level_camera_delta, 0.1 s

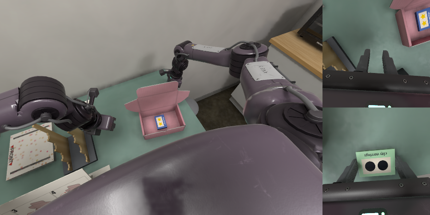R 58 676 520, -20 98 -7, -30 0 95, 77. L -214 497 200, 4 97 26, 99 0 -16, 26. Base. Head -26 60. Camera 1513, 0 87 49, 100 0 0

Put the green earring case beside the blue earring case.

R502468500500500500490 L500500500500500500500 B500500500
